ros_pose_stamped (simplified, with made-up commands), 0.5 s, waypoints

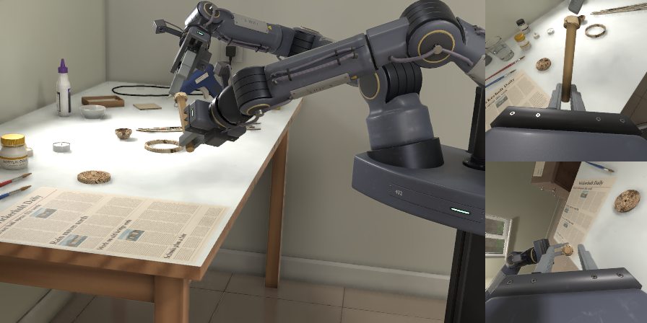R 429 -487 216, 71 47 -52, -13 -64 -75, 46. L 489 -379 118, -5 -81 -59, -93 26 -28, 15. Camera 1366 626 463, -69 -67 -28, -71 71 5
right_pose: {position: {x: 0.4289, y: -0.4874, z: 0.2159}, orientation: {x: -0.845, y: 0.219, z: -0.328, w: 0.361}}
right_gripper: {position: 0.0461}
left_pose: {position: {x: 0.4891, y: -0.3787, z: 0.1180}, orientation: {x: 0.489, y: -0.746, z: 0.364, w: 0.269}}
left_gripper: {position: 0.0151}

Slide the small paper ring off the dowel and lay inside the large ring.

right_pose: {position: {x: 0.4440, y: -0.4651, z: 0.1908}, orientation: {x: -0.845, y: 0.195, z: -0.332, w: 0.372}}
right_gripper: {position: 0.0405}
left_pose: {position: {x: 0.4891, y: -0.3787, z: 0.1181}, orientation: {x: 0.489, y: -0.746, z: 0.364, w: 0.270}}
left_gripper: {position: 0.0000}
